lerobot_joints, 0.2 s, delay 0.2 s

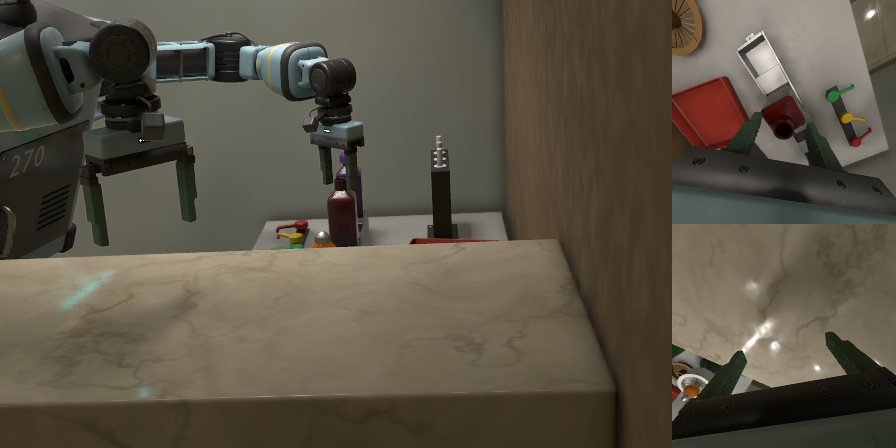R joints 125 54 -89 75 -85 103 -128, 551 -420 358, 0 1 -100, -50 -86 0, 110. L joints 99 67 -82 97 85 -87 -89, 484 425 184, 0 0 -100, -88 47 0, 60. Torso joints 448. Base. Camera 1201 -1462 705, -35 89 -29, 94 34 -7
{"right_j1.pos": 124.9, "right_j2.pos": 54.1, "right_j3.pos": -89.4, "right_j4.pos": 75.3, "right_j5.pos": -84.9, "right_j6.pos": 103.0, "right_j7.pos": -128.0, "right_grip.pos": 100, "left_j1.pos": 98.9, "left_j2.pos": 67.4, "left_j3.pos": -82.3, "left_j4.pos": 96.7, "left_j5.pos": 84.6, "left_j6.pos": -86.7, "left_j7.pos": -88.8, "left_grip.pos": 55, "t1.pos": 448.3, "forward.pos": 0.0, "left.pos": 0.0, "turn_left.pos": 0.0}

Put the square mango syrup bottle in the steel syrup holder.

{"right_j1.pos": 124.8, "right_j2.pos": 54.1, "right_j3.pos": -89.4, "right_j4.pos": 75.2, "right_j5.pos": -84.9, "right_j6.pos": 103.0, "right_j7.pos": -128.0, "right_grip.pos": 100, "left_j1.pos": 106.4, "left_j2.pos": 67.7, "left_j3.pos": -80.5, "left_j4.pos": 97.4, "left_j5.pos": 88.6, "left_j6.pos": -95.1, "left_j7.pos": -88.6, "left_grip.pos": 55, "t1.pos": 448.6, "forward.pos": 0.0, "left.pos": 0.0, "turn_left.pos": 0.0}
